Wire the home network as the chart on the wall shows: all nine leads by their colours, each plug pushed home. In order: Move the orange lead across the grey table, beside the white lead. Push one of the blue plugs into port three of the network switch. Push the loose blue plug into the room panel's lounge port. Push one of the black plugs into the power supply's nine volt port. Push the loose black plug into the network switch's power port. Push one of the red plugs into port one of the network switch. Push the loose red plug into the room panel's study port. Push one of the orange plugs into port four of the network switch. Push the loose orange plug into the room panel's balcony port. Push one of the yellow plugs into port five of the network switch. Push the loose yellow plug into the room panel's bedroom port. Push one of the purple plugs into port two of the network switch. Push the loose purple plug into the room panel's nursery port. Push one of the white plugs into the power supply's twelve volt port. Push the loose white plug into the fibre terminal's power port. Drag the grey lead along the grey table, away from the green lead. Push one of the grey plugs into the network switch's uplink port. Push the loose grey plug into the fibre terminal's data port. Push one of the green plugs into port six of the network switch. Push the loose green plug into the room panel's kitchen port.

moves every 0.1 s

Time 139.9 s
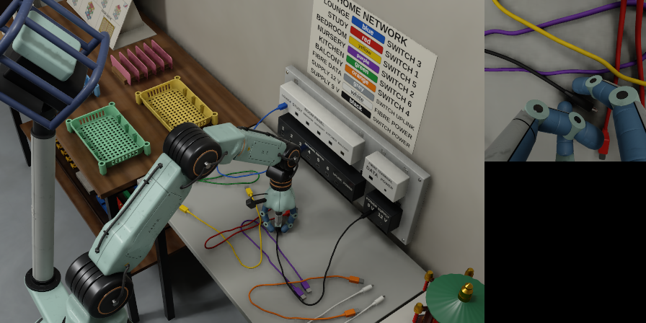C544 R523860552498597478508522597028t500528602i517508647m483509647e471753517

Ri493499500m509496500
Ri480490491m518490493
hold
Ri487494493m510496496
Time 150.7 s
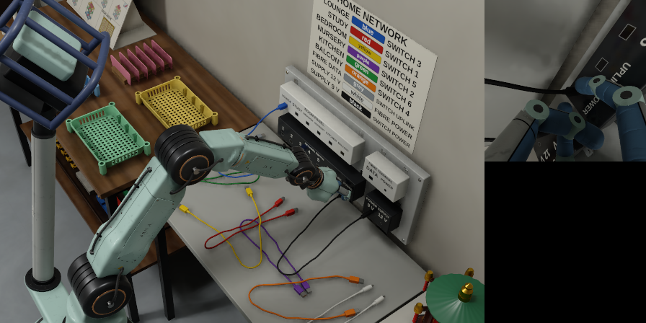C544 R563835563551579535564438546031t500528602i518511647m482510646e467742503

R477479484
R470478479
R462481474499500502500
R456485470497500504500
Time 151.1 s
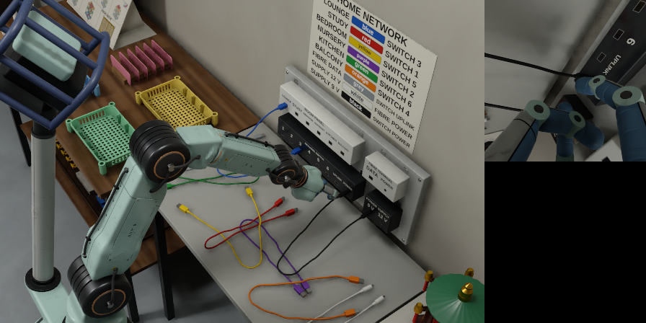C544 R550826554550579535565439546031t500528602i518511647m482510646e454733496

R452490469496500506500
R451495469495500507500
R451501470494500508500
R450506471494500509500
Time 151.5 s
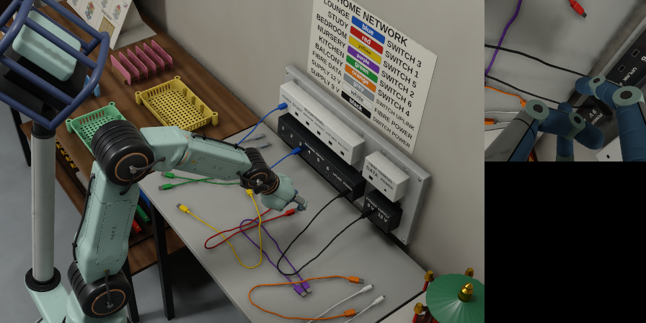C544 R528824541543585530569448549031t500528602i518511647m482510646e437725486

R450512473494500510500
R451517476493500510500
R451523479492500511500
R452527483493500510500
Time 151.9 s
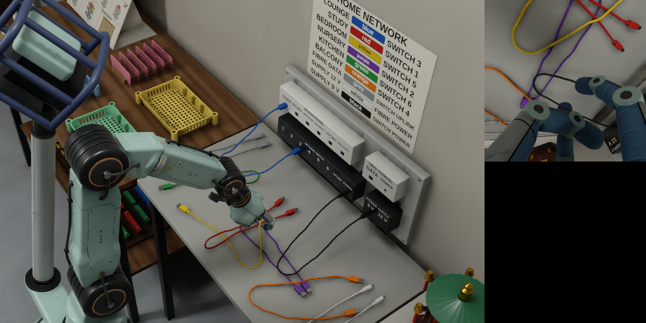C544 R506831530531593521576463554031t500528602i518511647m482510646e427723480

R456532489494500509500
R462534495496500507500
R472533502497499504500
R479528508
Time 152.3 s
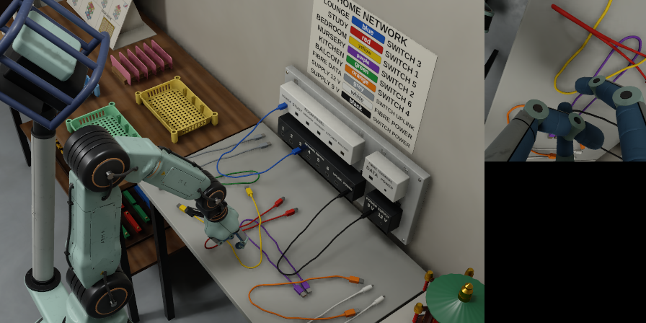C544 R490846527522596515578473556031t500528602i518511647m482510646e429723481

R484520513500500501500
R486513516
R487509518
R487507519
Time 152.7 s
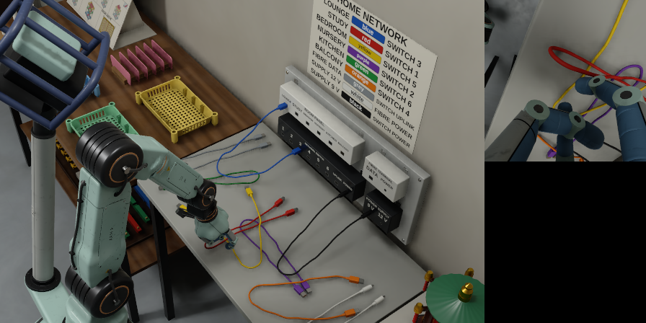C544 R483852534522597515579474556031t500528602i518511647m482510646e434724485

R487507518
R487508517
R487510517
R488512516
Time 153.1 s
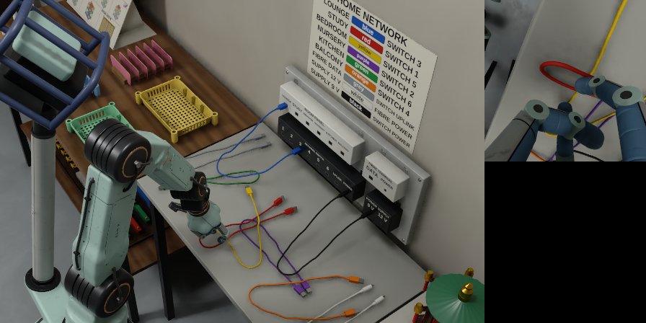C544 R478856541522597515579474556031t500528602i518511647m482510646e437726489

R491512513
R494509509
R498496506
R503483505501499500500
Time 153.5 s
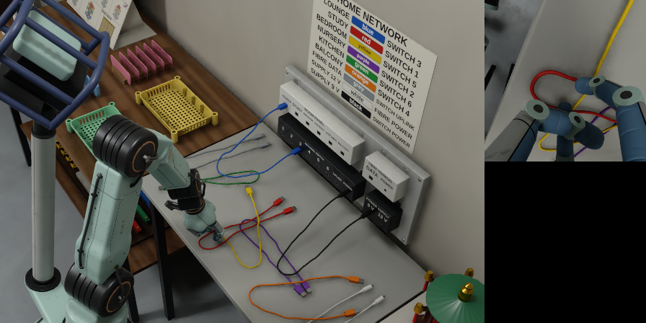C544 R475859545521597515579474556031t500528602i518511647m482510646e439727493

R512473510501497499500
R522470516502496498500
R532474525503494497500
R540481531503493496500
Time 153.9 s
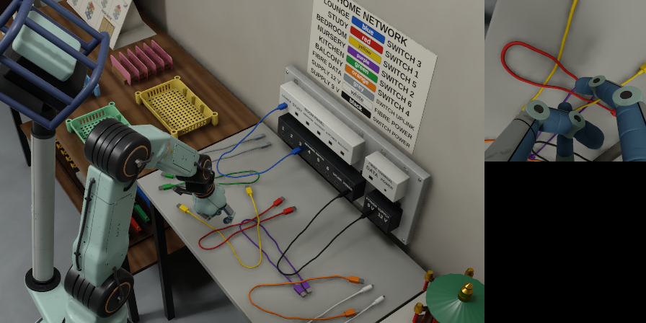C544 R484847553523595519574470560031t500528602i518511647m482510646e437726490

R544489534503493495500
R545496534504493495500
R545503534504494496500
R544508533503495497500
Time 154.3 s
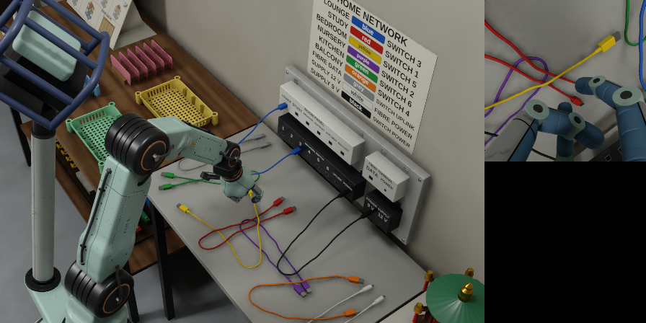C544 R504844568526593526566463565031t500528602i518511647m482510646e446731500

R539511529502496497500
R533513524502498498500
R524512517502499499500
R516509511
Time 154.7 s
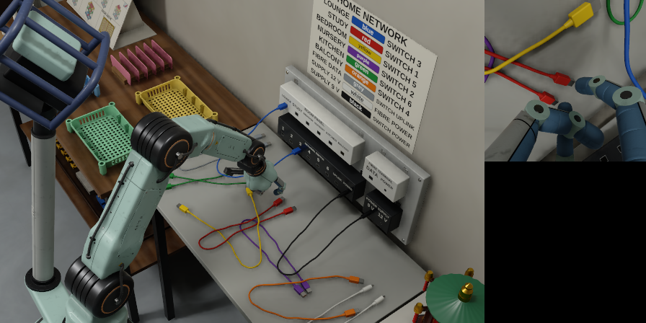C544 R517848578527592529563461567031t500528602i518511647m482510646e456739509

R508505506
R502502502500500499500
R500500500
hold
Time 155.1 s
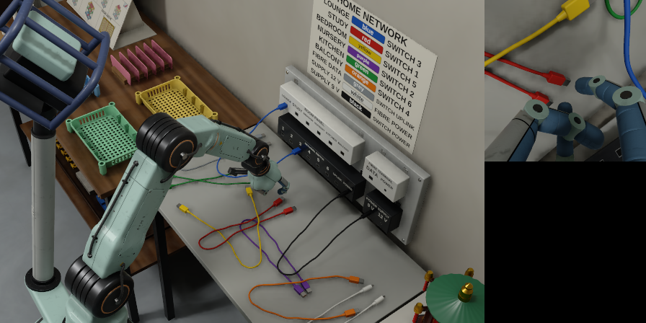C544 R520850580527592530562460567031t500528602i518511647m482510646e458740511

R500501499
R501507497500501500500
R502514495501503500500
R503520493501503500500
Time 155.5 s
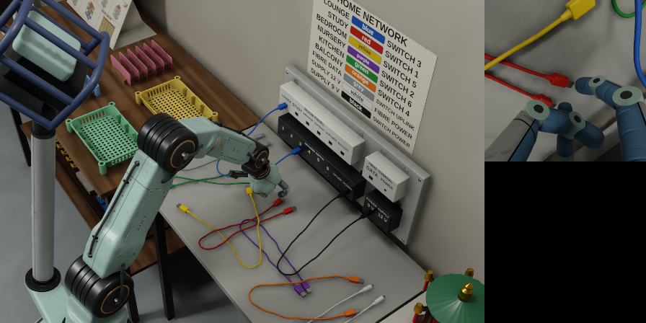C544 R521853579528591530563459566031t500528602i518511647m482510646e459741511

R503523493500503500500
R502519496
R500514499
R500507499
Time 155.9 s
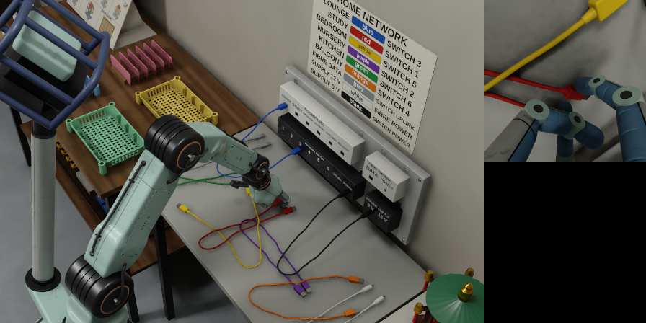C544 R522861577529591529565459564031t500528602i518511647m482510646e462744514

hold
R500501500
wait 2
Rm500501501
R500500500
R500499500m500502501
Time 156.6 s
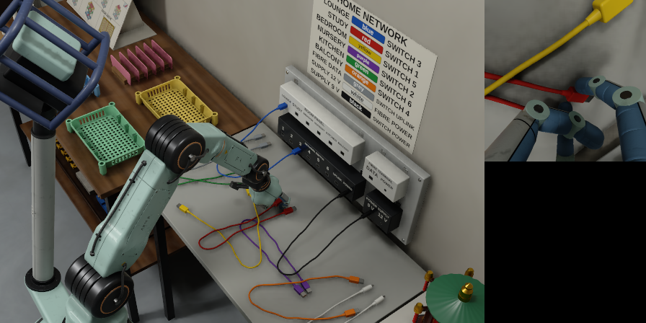C544 R522862577529591529565459564031t500528602i518511647m482511647e462744514

hold
R500499501
Rm500499500
hold
Ri497498500m501498500
Ri481489492m518489492
